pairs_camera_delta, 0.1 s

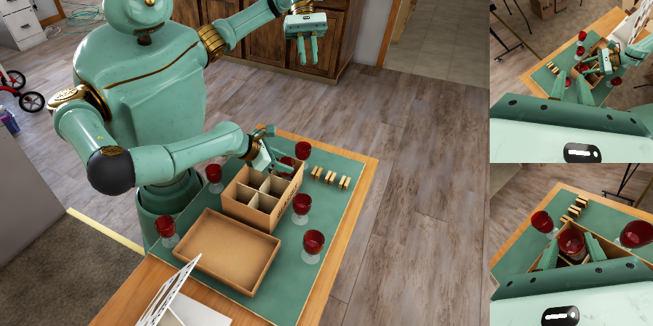R 115 -1 911, 78 28 56, 26 68 -69, 49. L 176 -286 872, 10 99 -9, -99 10 -4, 20. Base. Camera 759, -4 -71 -70

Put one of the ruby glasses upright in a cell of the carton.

R: position x=+0 y=+9 z=+10 grip=-10 | L: position x=+0 y=+0 z=+0 | base forward=+0 left=+0 turn_left=+0.0
